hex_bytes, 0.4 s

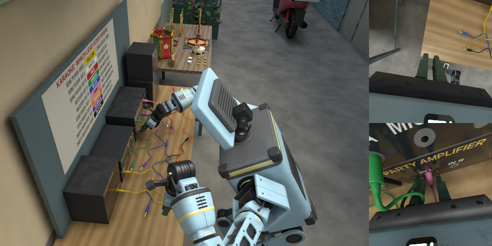R -210 1103 1387, -63 77 10, 16 1 99, 26. L -31 876 640, -23 97 2, 9 0 100, 12. Base. Camera 1934, 2 60 80, 100 -4 0

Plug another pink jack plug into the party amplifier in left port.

80B8047488048047EFC31800800800800800800E53800800800
